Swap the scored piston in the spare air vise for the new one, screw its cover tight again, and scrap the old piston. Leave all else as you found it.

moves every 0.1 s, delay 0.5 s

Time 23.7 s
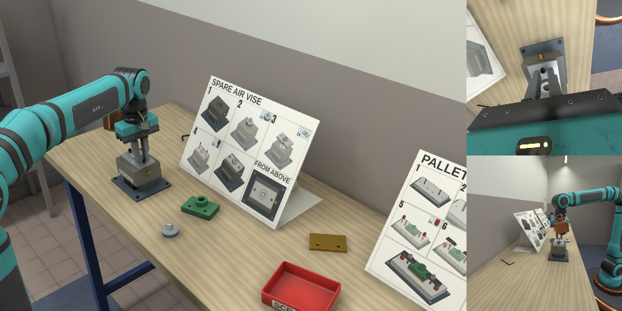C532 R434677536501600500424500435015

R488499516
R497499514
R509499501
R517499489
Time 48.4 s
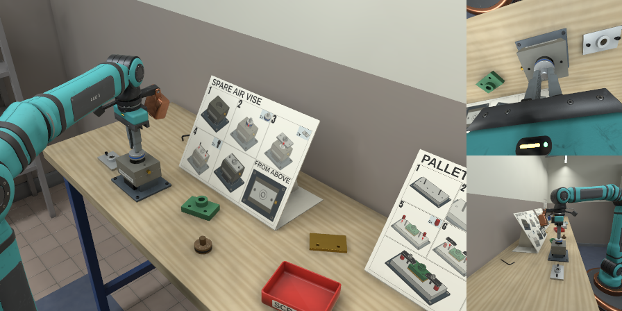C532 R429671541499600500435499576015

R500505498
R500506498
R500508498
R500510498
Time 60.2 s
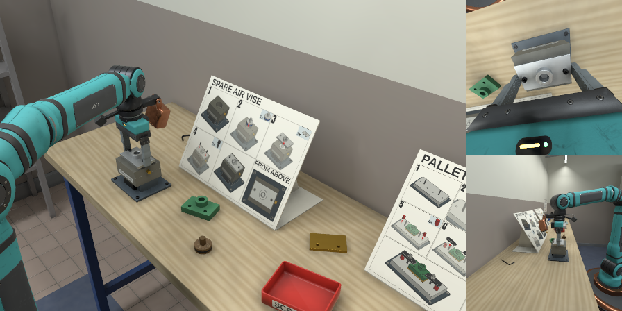C532 R429678541500600500434500575099

hold
hold
hold
R500495498
R500488498
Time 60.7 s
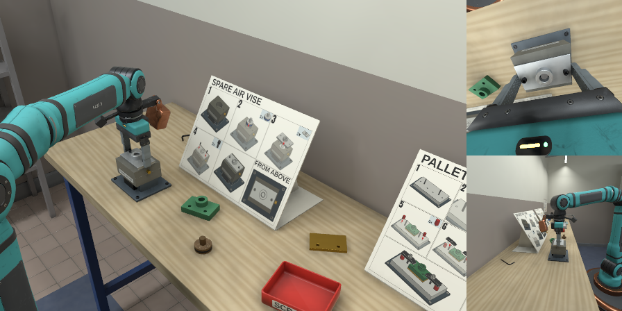C532 R429679541500600500434500575099

R500482498
R500478499
R500481499
hold
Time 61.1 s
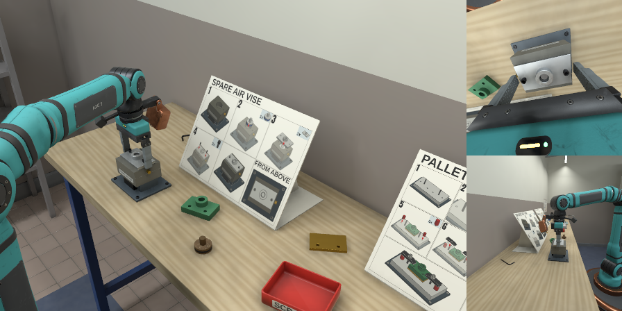C532 R429679541500600499434500575110

hold
hold
hold
R500499498501493500460
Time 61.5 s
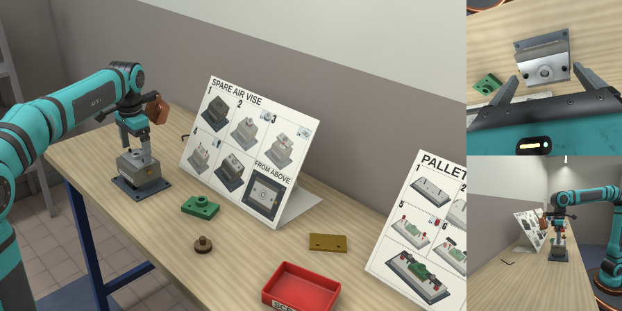C532 R429674541500600500434500575110

R502498496501485500460
R504498494501471500460
R506498492500459500460
R507499491500449499460
R508499490500444499460
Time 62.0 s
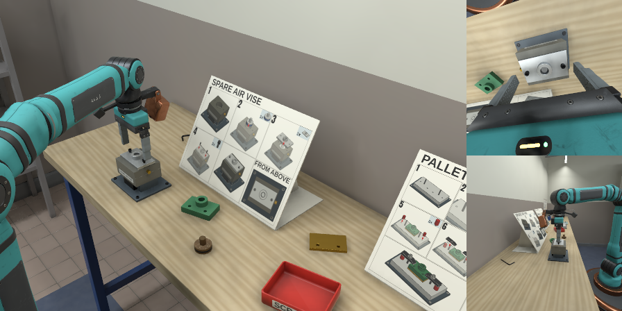C532 R429672541500600499434500575109

R509499489500441499460
R509499489500440500473
R509499489500440500500
R508499490500443500500
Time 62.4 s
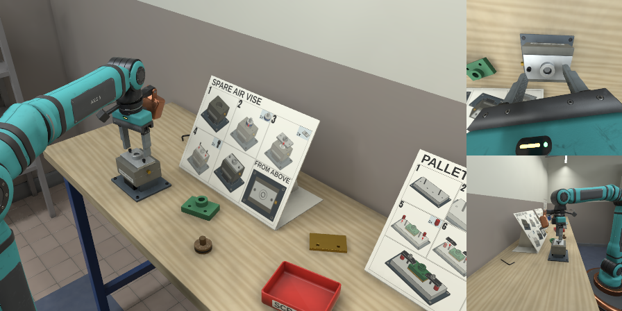C532 R430672539500600500413500550070

R507503491500453500500
R505507493500465500500
R503512495500479500500
R502513497
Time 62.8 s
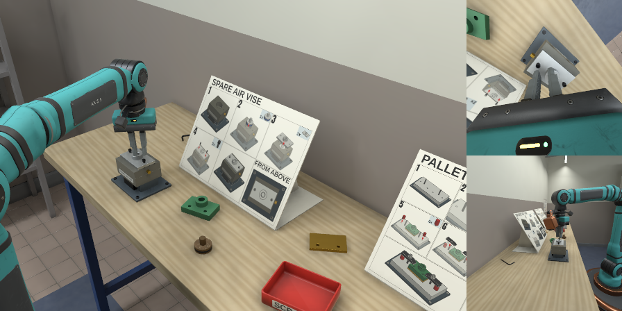C532 R433672536500600500401500486015

R506509497
R510505497
R503501504
R492500511
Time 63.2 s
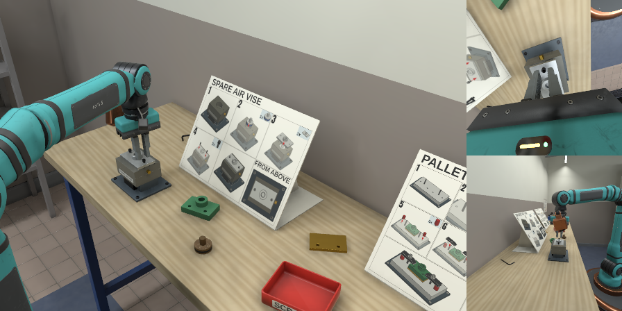C532 R435674534500600500421500438015

R485499509
R486499501
R497499488
R508498480
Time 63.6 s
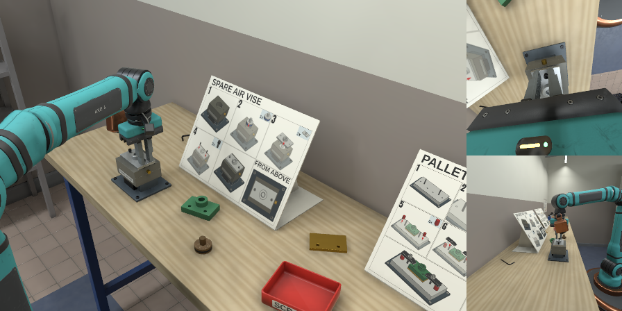C532 R437677533500600500425500434016

R515498486
R514498496
R503498509
R491499517
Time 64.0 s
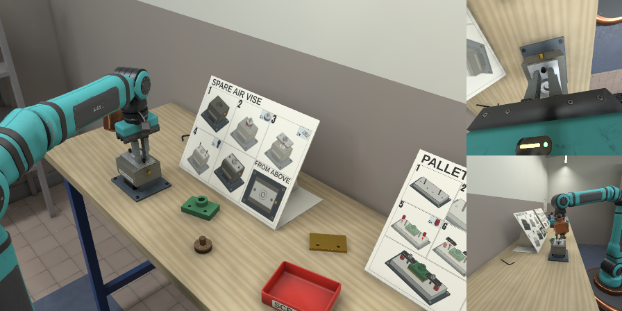C532 R434677535500600500425500434015

R484500512
R485500502
R497499488
R508498480
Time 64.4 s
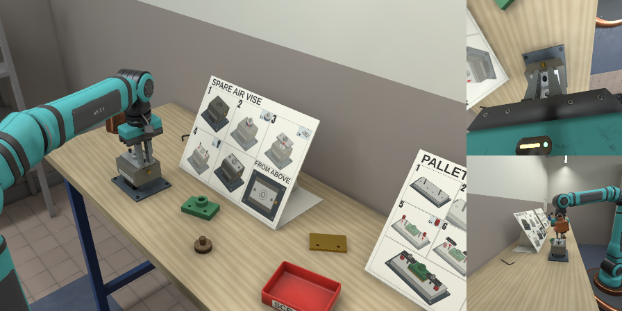C532 R437677532500600501425501434015

R515498486
R514498496
R503499509
R491499517
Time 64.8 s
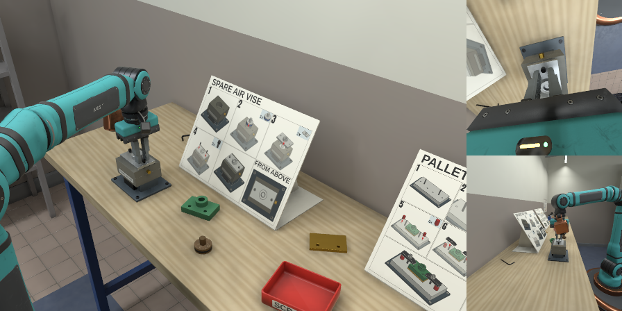C532 R434677535500600500425500434015

R484500511
R485500502
R497499488
R508498481
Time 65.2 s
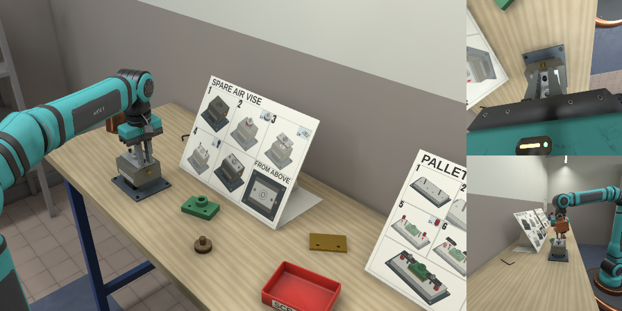C532 R437677532500600501425501434015

R515498486
R514498496
R503498509
R492499517
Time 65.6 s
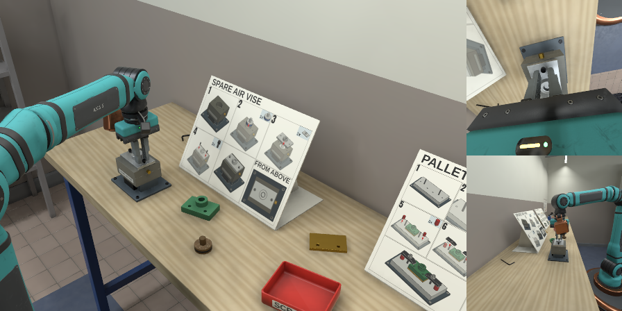C532 R434677535500600500425500434015

R484500511
R485500502
R497499488
R508498481
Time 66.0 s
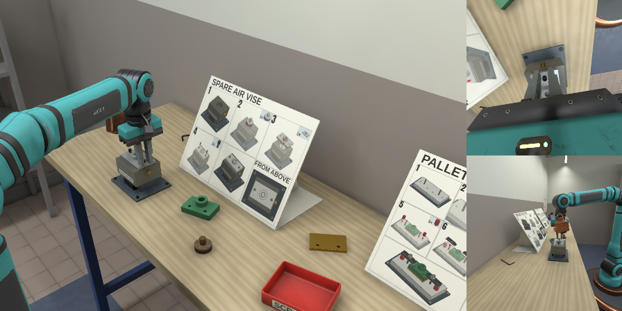C532 R437677532500600501425501434015

R515498486
R514498496
R503498509
R492499517
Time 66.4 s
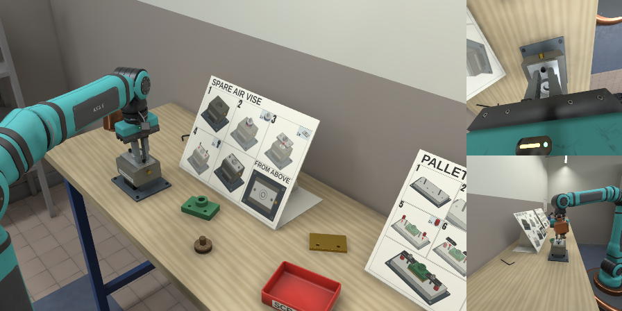C532 R434677535500600500425500434015

R484500511
R485500501
R497499488
R507498481
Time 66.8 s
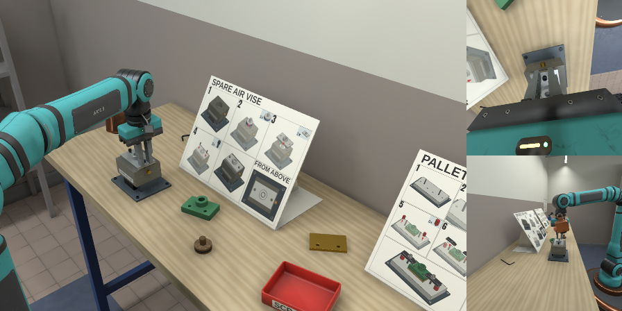C532 R437677532500600501425501434015

R509498488
R504498498
R499498504
hold
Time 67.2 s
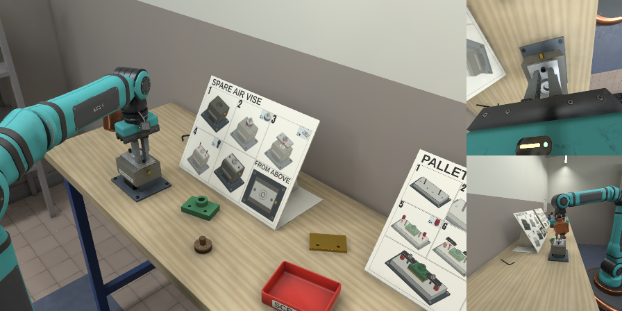C532 R434677535500600500425500434015

R500499502
hold
hold
hold
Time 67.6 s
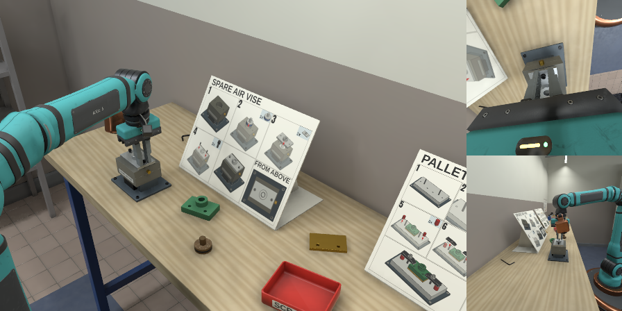C532 R436677532500600501425501434015

hold
hold
hold
R506499497
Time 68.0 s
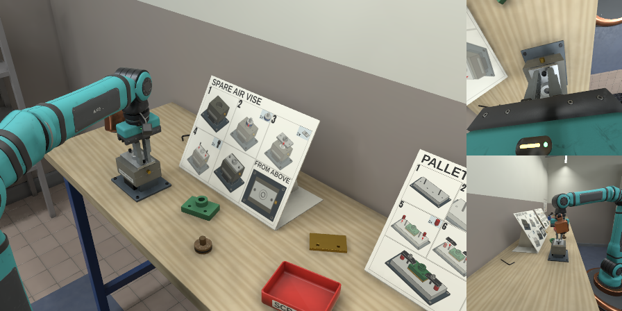C532 R435677534500600500425501434015

R510499496
R503499503
R492499510
R485499509500500500500
R486499501
R497499489
R508498481
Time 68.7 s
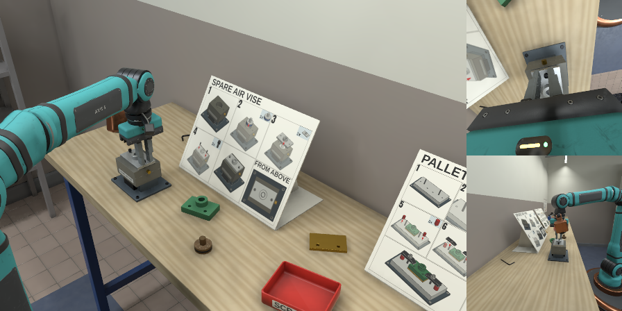C532 R437677533500600500425500434016

R515499486
R514499496
R503499509
R491499517
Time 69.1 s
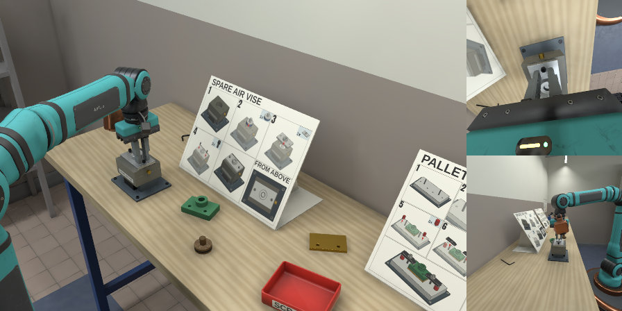C532 R434677535500600500425500434015

R484499511
R485499502
R497499489
R508498481
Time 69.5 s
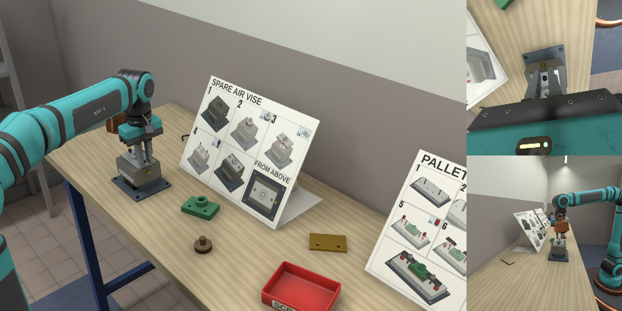C532 R437677532500600501425500434015

R515498486
R514498496
R503498509
R492500517
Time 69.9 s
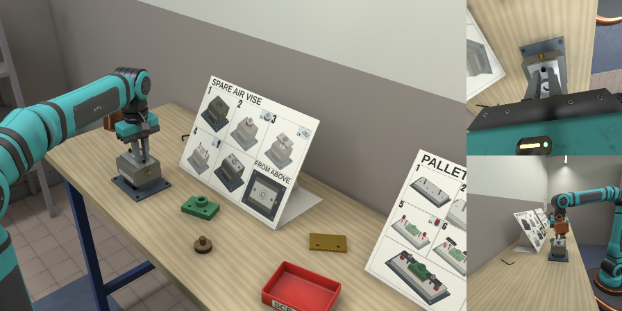C532 R434677535500600500425500434015

R484500511
R486499501
R497499488
R508498480
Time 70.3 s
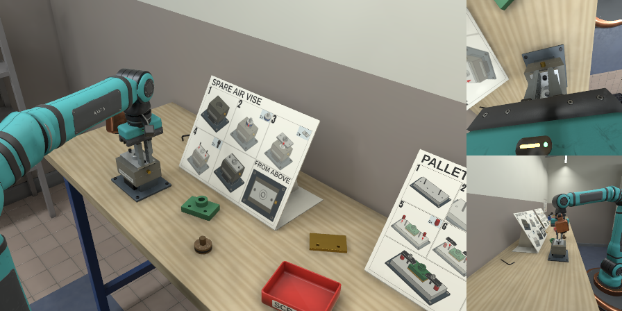C532 R437677532500600501425500434015

R515499486
R514498496
R503498509
R491499517
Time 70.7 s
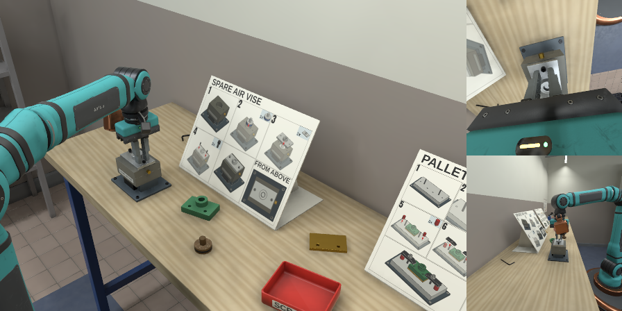C532 R434677535500600500425500434015

R484500511
R485500502
R496499489
R508499481
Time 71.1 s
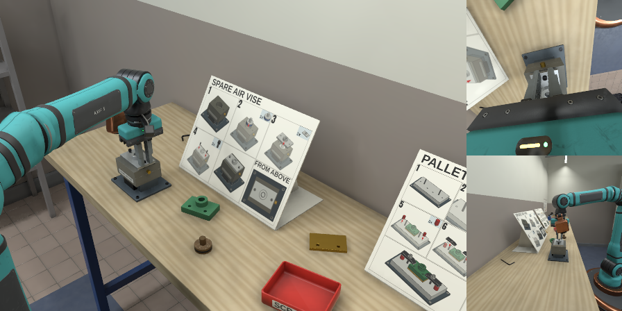C532 R437677532500600501425500434015

R515498486
R515498495
R504498508
R492499517
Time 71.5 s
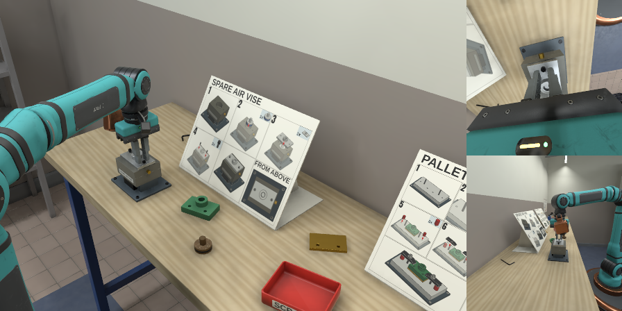C532 R434677535500600500425500434015

R484500511
R485500502
R496499489
R507498481
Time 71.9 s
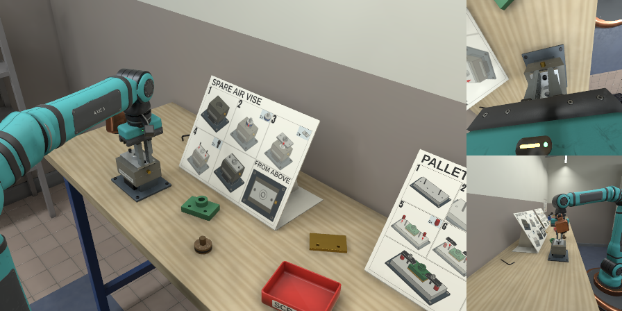C532 R437677532500600500425500434015

R509498488
R505498498
R500492503
R498487505
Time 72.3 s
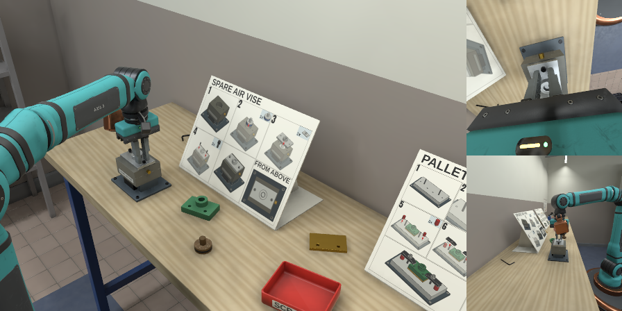C532 R434677535500600500425500434015

R496485506
R491487509
R482491519
R473495527
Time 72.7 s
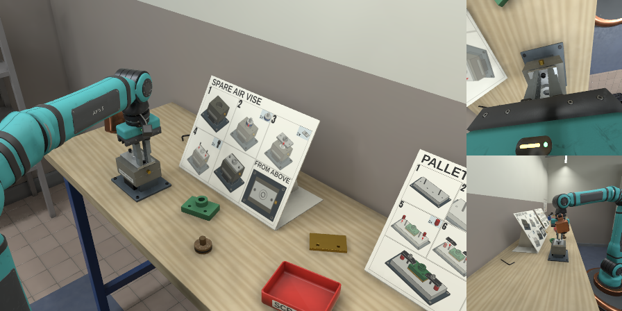C532 R436677533500600501425501434015

R469498532
R470500531
R478503522
R486506513
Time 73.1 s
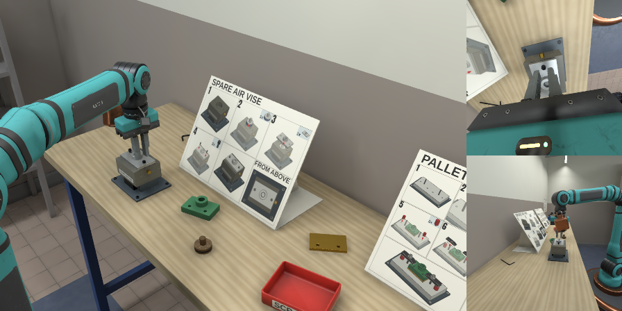C532 R434673535500600500425500434015

R494511505
R499512500
R506509497
R510504497
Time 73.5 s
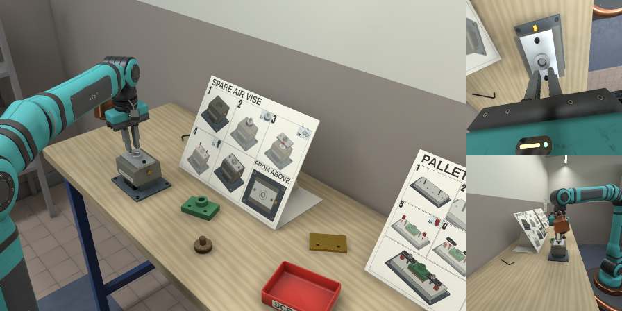C532 R425672546500600500425500434015

R503501503
R492499510
R486499509
R486499501
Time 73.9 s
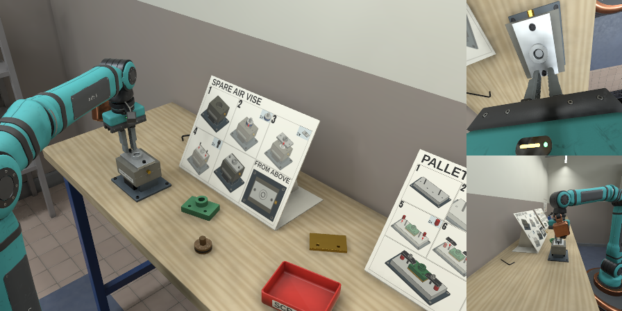C532 R423676548500600500425500434015

R497499489
R509498480
R516498486
R514498496
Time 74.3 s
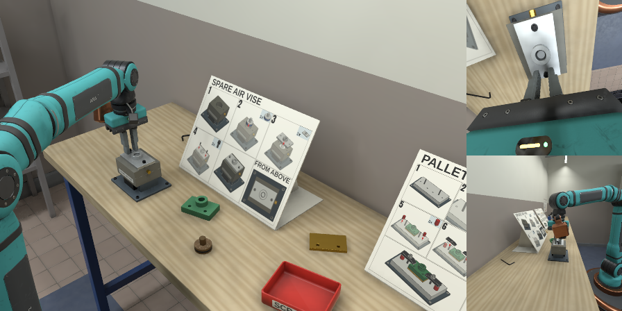C532 R423677549500600500425500434016

R503499509
R491500517
R484500511
R486499501
